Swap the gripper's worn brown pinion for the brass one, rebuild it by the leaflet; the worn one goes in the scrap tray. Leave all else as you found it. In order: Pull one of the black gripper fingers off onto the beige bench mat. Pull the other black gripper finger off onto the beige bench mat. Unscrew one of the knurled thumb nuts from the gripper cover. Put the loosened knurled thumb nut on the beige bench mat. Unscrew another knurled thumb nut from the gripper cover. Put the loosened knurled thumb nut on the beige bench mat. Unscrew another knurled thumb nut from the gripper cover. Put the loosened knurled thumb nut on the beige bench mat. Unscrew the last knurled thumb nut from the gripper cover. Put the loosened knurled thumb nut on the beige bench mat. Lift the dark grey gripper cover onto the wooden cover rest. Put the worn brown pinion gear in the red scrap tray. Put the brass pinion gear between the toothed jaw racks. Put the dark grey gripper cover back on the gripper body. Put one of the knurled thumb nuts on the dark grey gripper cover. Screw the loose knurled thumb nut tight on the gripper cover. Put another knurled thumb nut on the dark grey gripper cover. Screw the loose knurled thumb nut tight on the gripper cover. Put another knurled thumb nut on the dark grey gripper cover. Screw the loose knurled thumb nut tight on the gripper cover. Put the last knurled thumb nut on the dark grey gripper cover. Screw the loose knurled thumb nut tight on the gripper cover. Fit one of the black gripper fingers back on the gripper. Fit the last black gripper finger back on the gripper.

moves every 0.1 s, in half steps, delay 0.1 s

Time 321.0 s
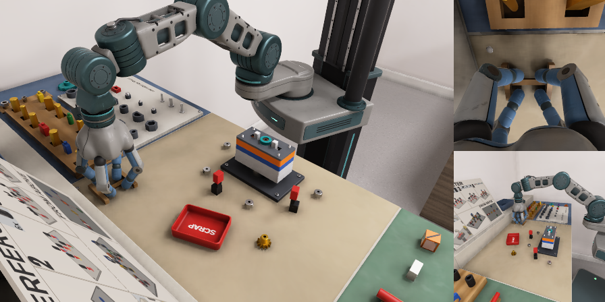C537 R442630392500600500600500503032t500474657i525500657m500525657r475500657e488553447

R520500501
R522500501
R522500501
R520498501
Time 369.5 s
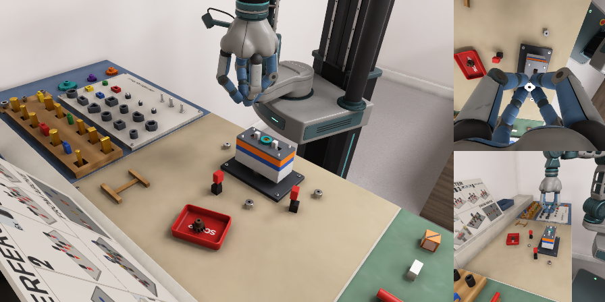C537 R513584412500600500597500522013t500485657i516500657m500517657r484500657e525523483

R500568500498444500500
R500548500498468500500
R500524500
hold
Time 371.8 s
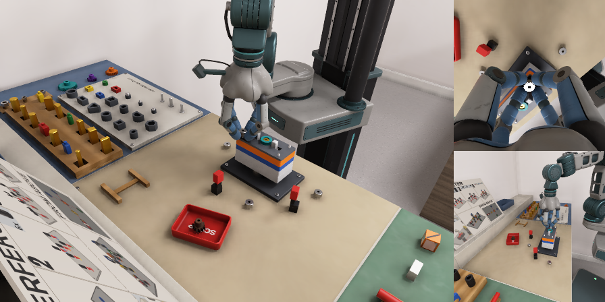C537 R513606412500600500575500566019t500481657i518500657m500520657r481500657e523524481

R500484500t500499500
R500480500i501500500
R500480500
R500486500500486500500t500505500i496500500m500496500r504500500
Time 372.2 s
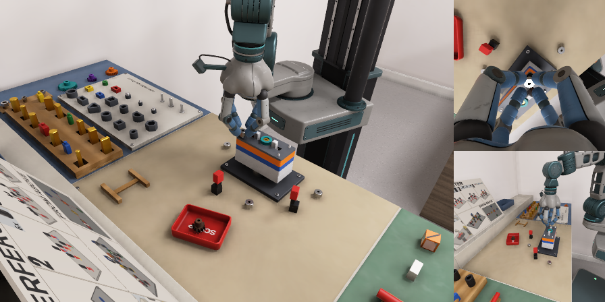C537 R513603412500600500575500566020t500480657i519500657m500520657r480500657e523524482

R500494500500464500500
R498498500500462500500t500505500m500496500r504500500
R500500500500478500500t500505500i496500500m500495500r504500500
Rt500505500i496500500r504500500
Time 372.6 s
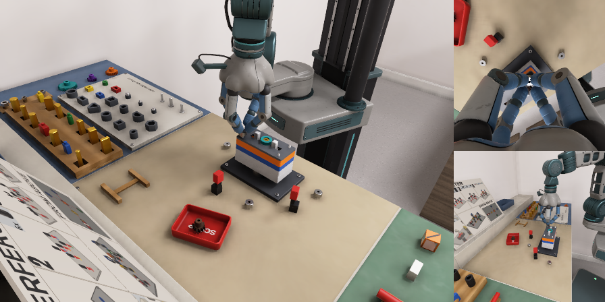C537 R513602412500600500560500580011t500486657i515500657m500516657r484500657e523524482

Rt500505500i496500500m500495500r504500500
Rt500505500i496500500m500495500r504500500
Rt500505500i495500500m500495500r505500500
Rt500505499i494500500m500494500r506500500
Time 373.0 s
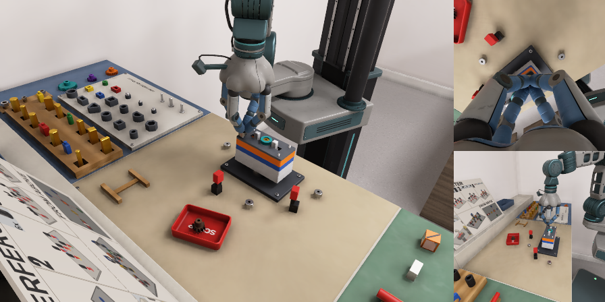C537 R513602412500600500559500581003t500490659i513500658m500512658r487500658e523524482

Ri493500499m500494499r507500499
R500504500t500507497i493500497m500493497r507500497
R500512500i492500496m500492496r508500496
R500514500500526500500
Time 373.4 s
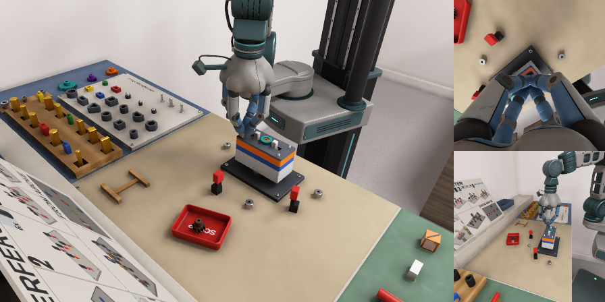C537 R513602412500600500559500581001t500490659i512500660m500511660r488500660e522524482

R500514500500574498500t500516491i478500487m500478487r522500487
R500512500500610498500t500525483i465500474m500465474r535500474
R500512502502622500500t500532475i456500461m500456461r544500461e520498493
R502512502502624500500t500533475i455500460m500456460r544500460
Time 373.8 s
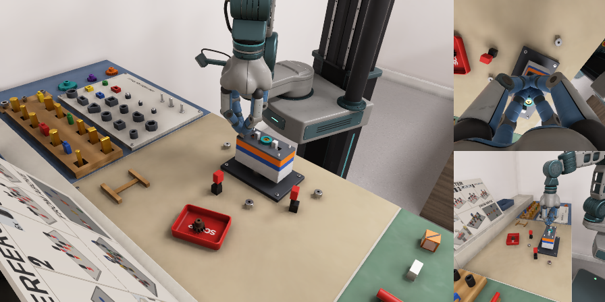C537 R513603412500600499593500537000t500492658i510500658m500509658r490500658e523524482

R502512500502624500500i456500461r544500461
R500512500502624498500
R500512500502624498500
R502512500502624500500
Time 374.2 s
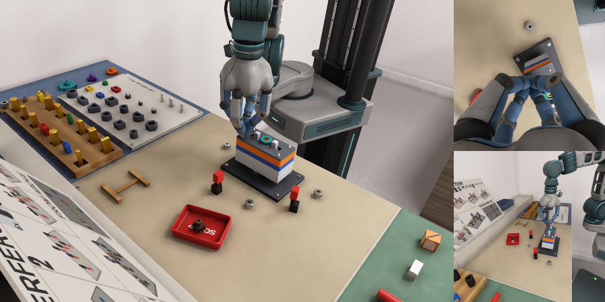C537 R513603412500600499592500460000t500492658i510500658m500509658r491500658e527523481

R502512500502624500500
R502512500500622500500
R502512500500622500500
R502512500500624498500
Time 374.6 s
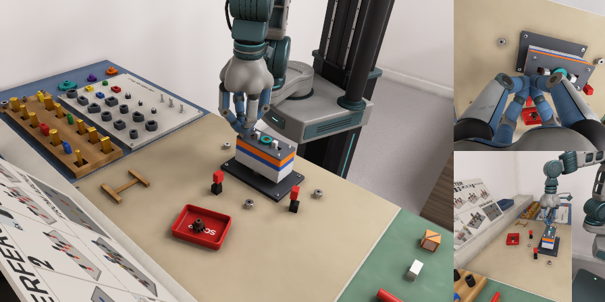C537 R513603412499600499515499401000t500492658i509500658m500509658r491500658e532523480

R500512500500624498500
R500512500500624498500
R500512498502624500500
R500512498502624500500
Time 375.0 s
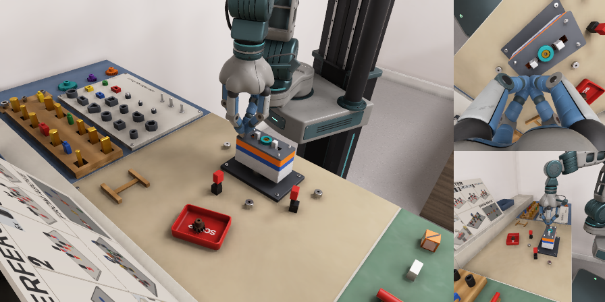C537 R513603412500600499432500427000t500492658i510500658m500509658r491500658e536523479

R500512500500624500500
R500512500500624500500
R500512500500624500500
R500512500500624500500
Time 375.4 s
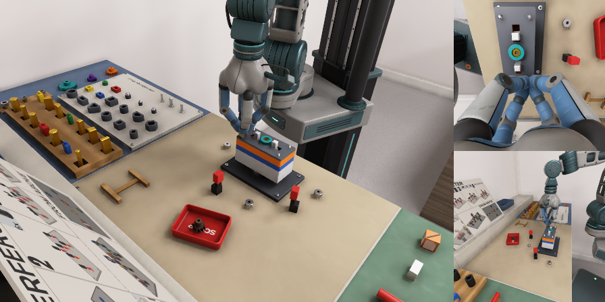C537 R513603412500600500400500507000t500492658i509500658m500509658r491500658e541523476

R500512500500624500500
R500512500500624500500
R500512500502624500500
R500512500502624500500
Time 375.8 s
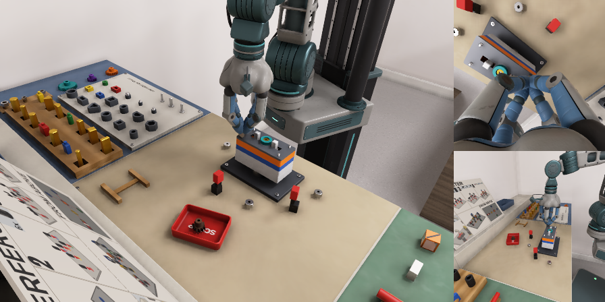C537 R513603412500600499443501582000t500492658i509500658m500509658r491500658e547523474

R500512500502624500500
R500512500500596500500
R500512500500550500500
hold
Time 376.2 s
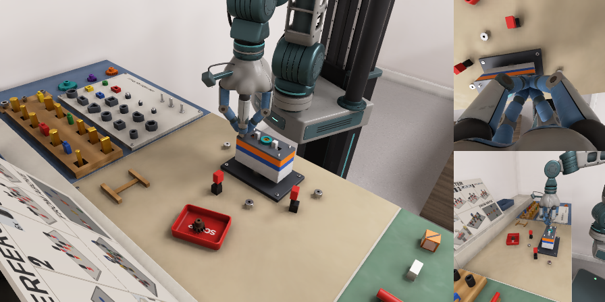C537 R513603412500600499515501599000t500492658i509500658m500509658r491500658e551523472

hold
hold
R500496500502450500500
R500482500502400500500
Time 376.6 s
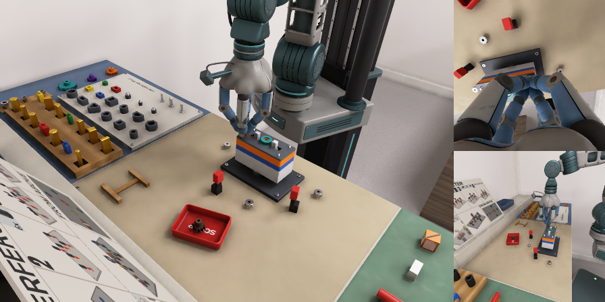C537 R513603412500600499514501599000t500492658i509500658m500509658r491500658e551523472

R500480502500380500500
R500486502498378500500t500531476m500457461
R500500500500378498500t500532476
R498502500502378500500
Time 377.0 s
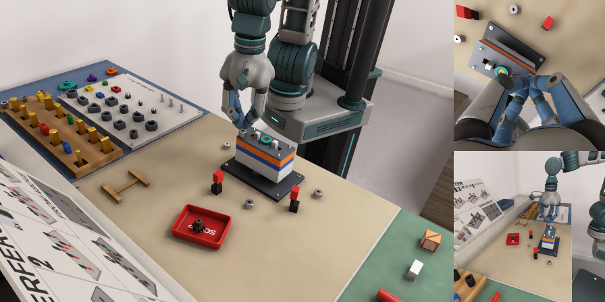C537 R513600412500600499433500574000t500492658i510500658m500508658r490500658e548523474

R498502502500378500500
R500500500500378498500
R500500500500378498500
R500502500500378500500t500527481i462500469m500463469r538500469
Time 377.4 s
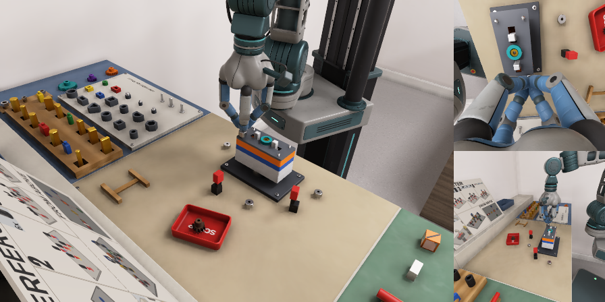C537 R513600412500600500400500494000t500493658i510500658m500508658r490500658e542523477

R500502502500378500500t500521485i469500477m500470477r530500477
R500500500500378500500t500515490i478500485m500478485r522500485
R500500500500378500500t500509494i487500491m500487491r513500491
R500502500500378500500t500504498i496500497m500496497r504500497
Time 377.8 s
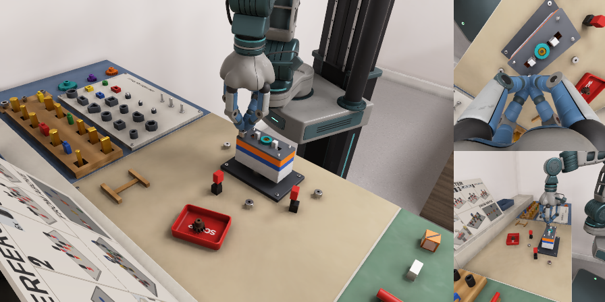C537 R513600412500600500442500419000t500492658i510500658m500509658r490500658e537523479

R500502500500378500500t500504498
R498502500500378500500t500504498
R500500500500378500500
R500500500500378500500t500504498
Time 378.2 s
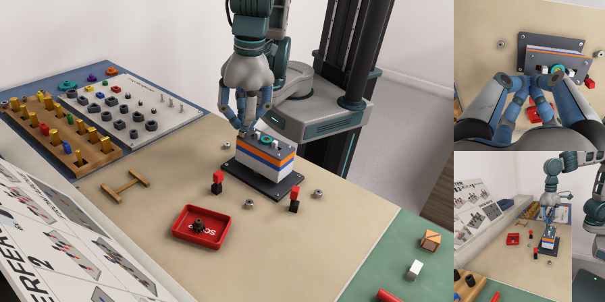C537 R513601412500600500527500404000t500491658i512500658m500510658r488500658e532523481

R500500500500378500500i495500497r505500497
R500502500502378500500
R500502500500378500500
R500500500500378500500
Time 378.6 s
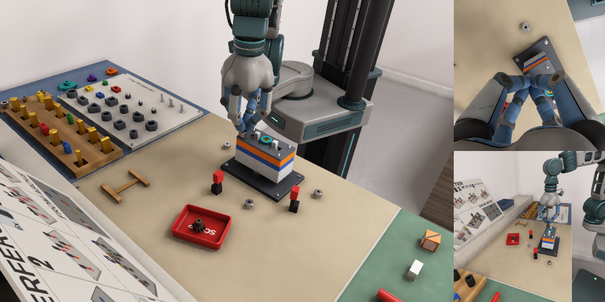C537 R513601412500600500587500451000t500491658i512500658m500510658r488500658e527523481

R498500502500378500500
R500500500500378500500
R500502500500378500500
R500504500500386500500
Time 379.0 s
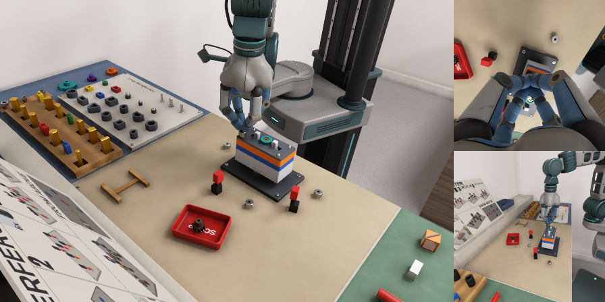C537 R513601412500600500588500548000t500491658i512500658m500510658r488500658e524523482

R500510500500426500500t500503497i495500497
R500518500500480500500
R500516500498546500500t500503498m500495497r505500497
R500506500498596500500
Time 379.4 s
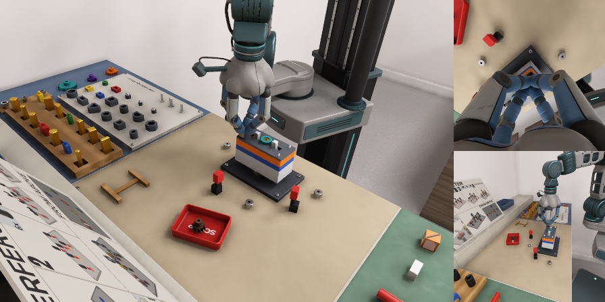C537 R513603412500600500564500577000t500490657i512500657m500510657r488500657e522524482

R498506500500620500500t500514492i479500487m500479487r521500487
R500506500502624498500t500525484i464500473m500464473r536500473e520500495
R500506500500624498500t500532477i457500463m500457462r543500463
R500506500500624500500i458500464m500458463r542500464
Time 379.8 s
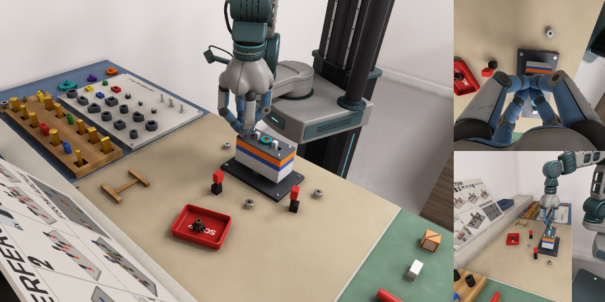C537 R513603412500600499600500504000t500491657i510500656m500509657r490500656e525523482

R500506500502626500500t500497501i504500502m500502501r500500502
R500506500502626500500r501500502
R500506500502624500500i503500501r503500501
R500506502500624500500t500504498i492500496m500492496r509500495
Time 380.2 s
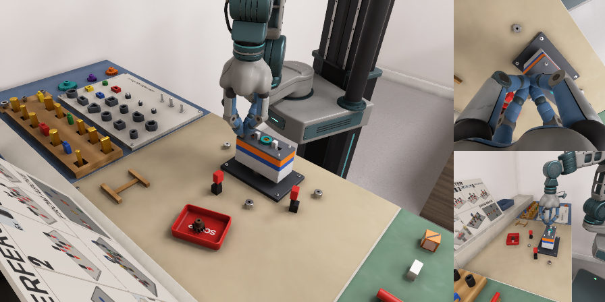C537 R513603412500600499566500425003t500489657i513500658m500511658r488500659e529523481

R502506502500626500500
R502506502500626500500t500506497r509500494
R502506502500624498500i491500495m500491495r510500494
R502506500500624498500t500506497i490500495m500490495r511500494
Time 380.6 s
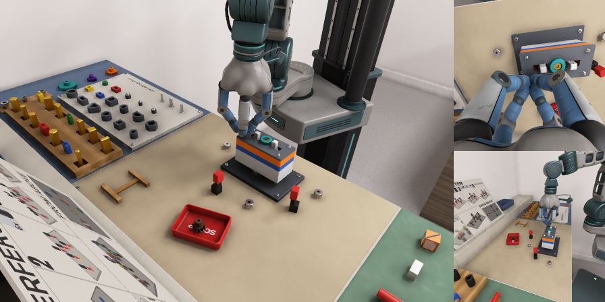C537 R513603412499600499493499400002t500490657i512500657m500511657r489500658e533523480

R502506500502624498500t500507497i489500494m500489494r512500493
R502506500502624500500i488500494m500488494r513500493
R502506500500624500500t500508496i487500493m500487493r514500492
R502506500500624500500t500509495i486500492m500486492r515500491
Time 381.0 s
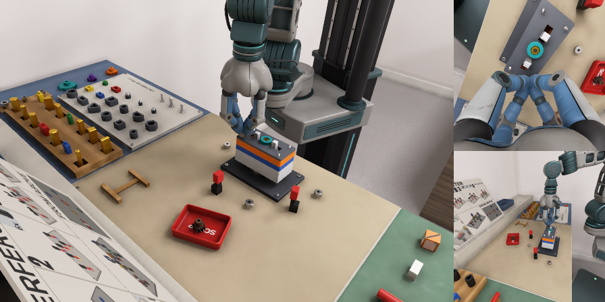C537 R513603412500600500418500443001t500490657i511500657m500510657r489500658e538523478

R500506500500624500500i485500492m500485491r517500491
R500506500500626500500t500510495i484500491m500483491r518500490
R500506500500626500500t500511494i483500490m500483490r519500489
R500506500500624500500i482500489m500482489r520500488
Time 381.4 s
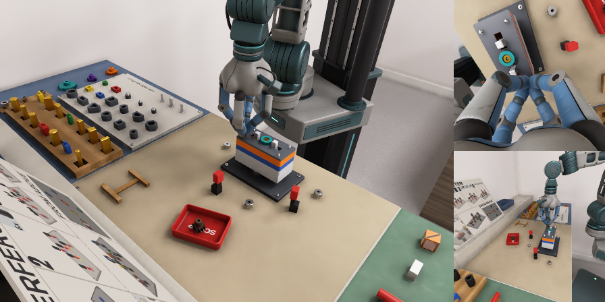C537 R513603412500600500408500539000t500491657i511500657m500509657r489500658e543523476

R500506500500624500500t500512493i481500488m500481488r521500487
R500506500500624500500t500513492i480500487m500480487r522500486
R500506500502626500500i479500487m500479486r523500485
R500506500502618500500t500514492i478500486m500478486r524500485
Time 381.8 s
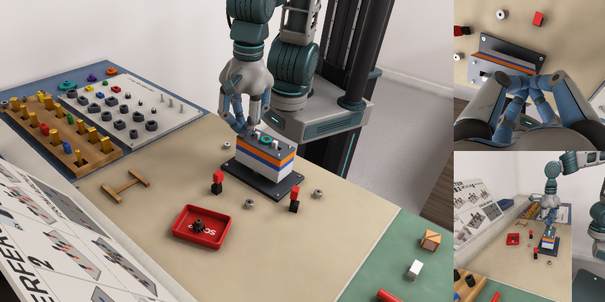C537 R513603412500600499473501596000t500491656i511500656m500509657r490500657e548523473

R500506500500576500500t500515491i477500485m500477485r525500484
Rt500516491i476500485m500476484r526500483
Rt500516490i475500483m500475483r527500482
Rt500517490i474500483m500474482r528500481
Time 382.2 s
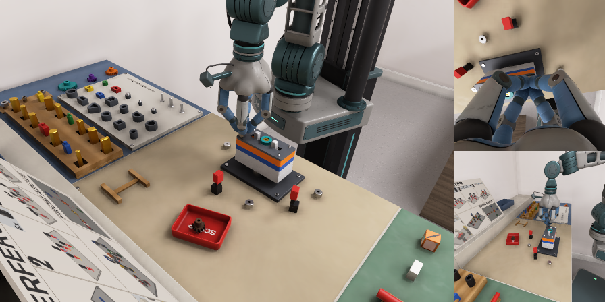C537 R513603412500600499517501599000t500491656i510500656m500509657r490500657e551523472

R500504500500494500500t500518489i473500482m500473481r529500480
R500492500500452500500i472500481m500472480r530500479
R500480500500406500500t500519488i471500480m500471479r530500478
R500480500500382500500i470500479m500470478r531500477
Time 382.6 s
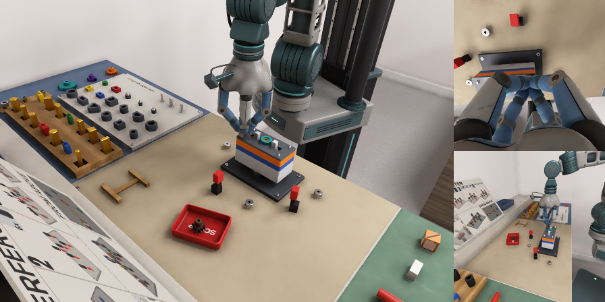C537 R513602412500600500493500600000t500491656i510500656m500509656r490500657e550523472

R500492502500378500500t500520487i469500478m500469477r532500476
R500500500500378500500t500521486i468500476m500468476r533500475
R498502500500378500500m500467475r534500474
R498500502500378500500t500522485i467500474m500467474r535500473
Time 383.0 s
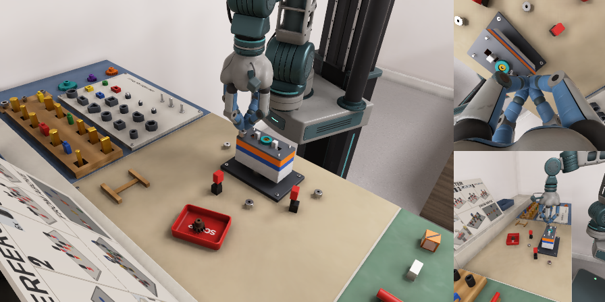C537 R513601412500600500418500558000t500492656i510500656m500508656r490500657e546523475

R500500502500378500500i466500474m500466473r536500472
R500500500500378500500t500521486i468500476m500468475r534500474
R500502500500378500500t500515490i476500483m500476483r525500482
R500502500500378498500t500509494i485500490m500484490r517500489
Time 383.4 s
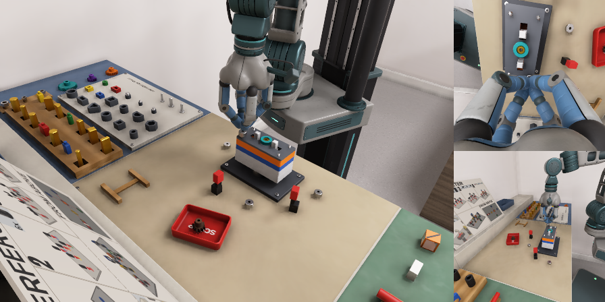C537 R513601412499600500404499472000t500492656i510500656m500508656r490500657e541523478

R500500500500378498500t500503498i494500496m500493496r508500495
R500500500500378500500t500499500i499500499m500499499r502500498
R500502500500378500500
R500502500500378500500m500498498
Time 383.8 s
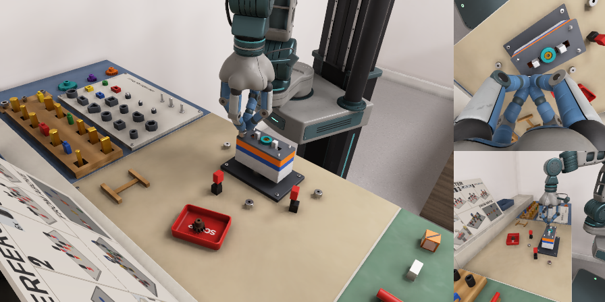C537 R513601412500600500462500408002t500489656i512500657m500511657r488500657e536523480

R498500500500378500500
R498500500500378500500
R500500500500378500500
R500502500500378500500
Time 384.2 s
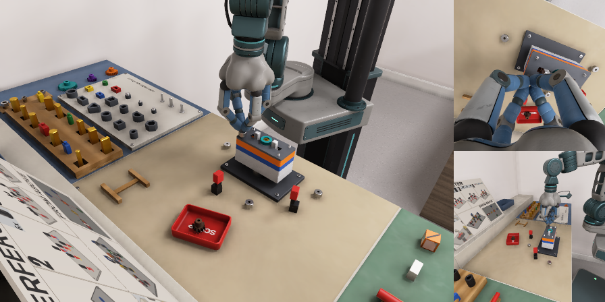C537 R513601412500600500548500413003t500489656i512500657m500511656r488500657e530523481

R500502500500378500500
R500500500500378500500
R500500500500378500500
R500502500500378500500t500502499
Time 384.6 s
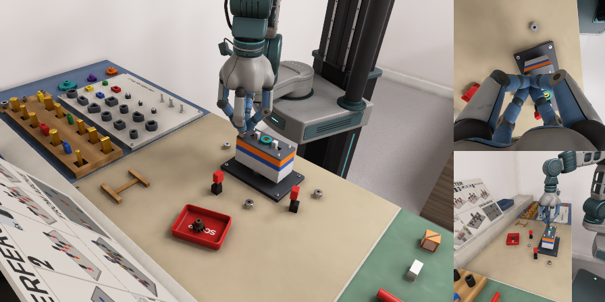C537 R513601412500600500596500472003t500489656i512500657m500511656r488500657e526523482

R500500500500378500500
R500500502500378500500
R500502502500386500500i496500498
R500512500498428500500
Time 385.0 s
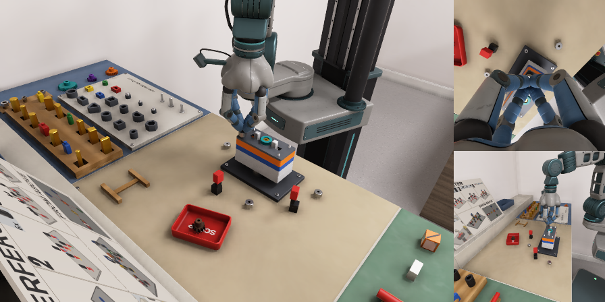C537 R513601412500600500575500566003t500489656i512500657m500511656r488500657e523524482

R500520500498480500500r505500498
R500514500500546500500m500496499
R500506500500596500500t500507497i489500495m500489495r512500494
R500506500500620500500t500518490i473500482m500473482r528500481
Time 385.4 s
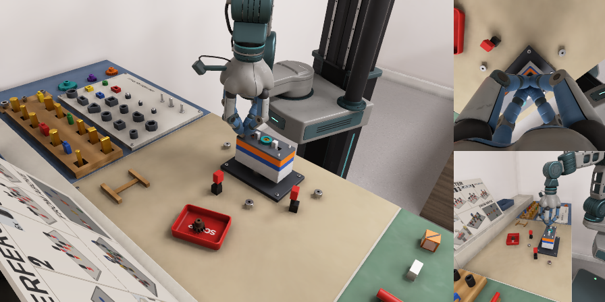C537 R513604412500600500576501565002t500489656i512500657m500511657r488500657e522524482

R500506500500624498500t500527481i460500467m500461467r541500466
R500506500500624498500t500527480i460500465m500460465r541500464e520498493
R500506500502624500500i461500466r540500465
R500506500502626500500
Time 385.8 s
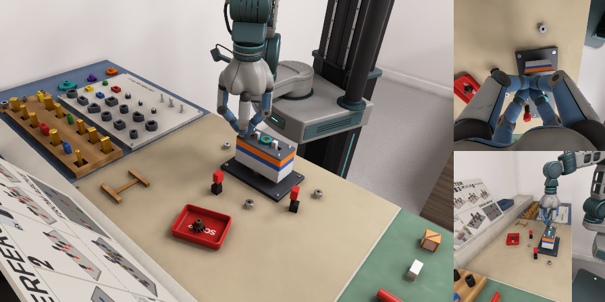C537 R513604412500600499598500482000t500491656i509500656m500509656r491500656e525523482

R500506500502626500500t500528480r540500465
R500506500500624500500
R500506500500624500500
R500506500500626500500
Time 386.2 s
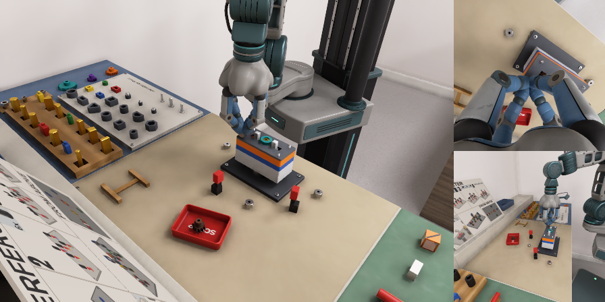C537 R513604412500600499557500418000t500491656i509500656m500509656r491500656e529523481

R500506500502626498500
R500506500502624498500
R500506500500624500500
R500506500500624500500
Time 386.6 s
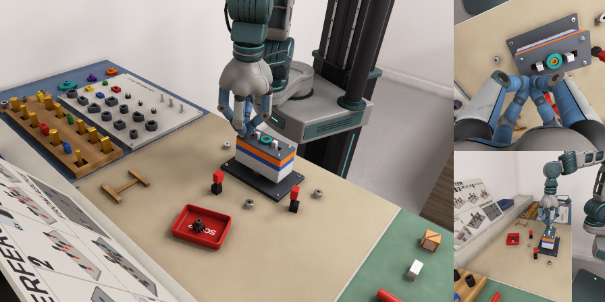C537 R513604412500600500461500408000t500491656i509500656m500509656r491500656e534523479

R500506500500626500500
R500506500500626498500
R500506500500624500500
R500506500500624500500
